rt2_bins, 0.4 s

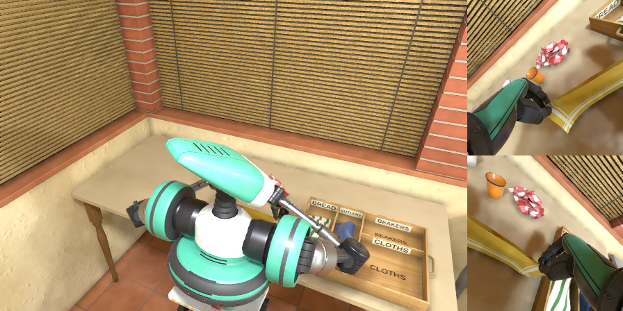R 417 -49 941, -2 0 -100, 100 -1 -2, 0, tips 14 38 124, 21 51 126, 4 51 125, -13 47 121, -28 49 109. L 417 183 940, -2 0 -100, -100 0 2, 0, tips 16 -41 124, 21 -59 125, 4 -53 125, -13 -52 122, -27 -54 109. Base. Camera -594 -336 1915, 76 37 -54, 43 -90 -1

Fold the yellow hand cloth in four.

0 117 134 131 129 144 128 255 128 128 128 128 128 128 128 128 128 128 128 128 128 128 128 118 134 131 127 144 128 255 128 128 128 128 128 128 128 128 128 128 128 128 128 128 128 128 128 128
